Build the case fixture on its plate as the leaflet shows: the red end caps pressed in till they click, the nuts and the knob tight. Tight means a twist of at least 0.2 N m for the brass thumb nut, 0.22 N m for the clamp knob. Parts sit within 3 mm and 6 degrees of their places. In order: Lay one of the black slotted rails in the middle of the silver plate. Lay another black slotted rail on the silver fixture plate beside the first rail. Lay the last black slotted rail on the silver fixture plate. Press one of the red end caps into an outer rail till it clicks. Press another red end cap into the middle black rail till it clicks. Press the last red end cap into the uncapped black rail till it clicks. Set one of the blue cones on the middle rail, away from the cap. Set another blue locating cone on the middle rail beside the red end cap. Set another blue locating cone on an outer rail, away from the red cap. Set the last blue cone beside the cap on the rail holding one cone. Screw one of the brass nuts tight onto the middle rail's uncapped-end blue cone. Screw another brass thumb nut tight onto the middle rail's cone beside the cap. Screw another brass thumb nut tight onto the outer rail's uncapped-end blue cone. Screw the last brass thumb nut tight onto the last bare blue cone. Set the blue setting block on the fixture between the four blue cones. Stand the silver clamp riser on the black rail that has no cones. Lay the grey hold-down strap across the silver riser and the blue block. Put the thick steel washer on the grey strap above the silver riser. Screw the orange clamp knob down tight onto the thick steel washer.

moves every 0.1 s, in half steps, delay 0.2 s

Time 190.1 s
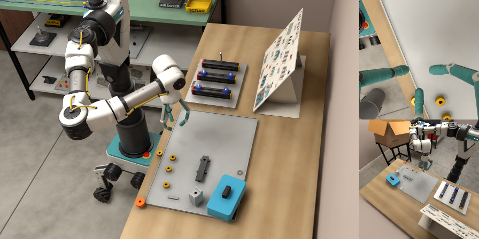C546 R465821543500600501544500410038t500474700i522513699m478513699e390755496

R440550438498472501500
R462558463
R481550481500492500500
R494530496
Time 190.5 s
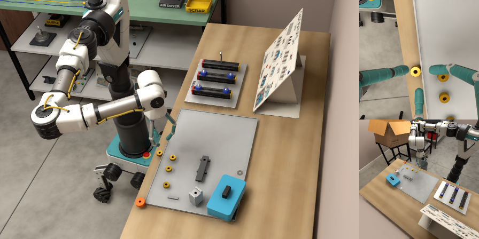C546 R452825528500600500562500422038t500474700i522513699m478513699e369753497

hold
hold
hold
R502510506504500499500
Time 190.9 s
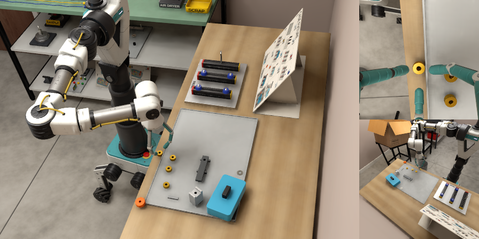C546 R450832525500600500565500424038t500474700i522513699m478513699e366754498

R503522508507500495500
R503534508509500495500
R503536508507500495500
R502530506506500498500
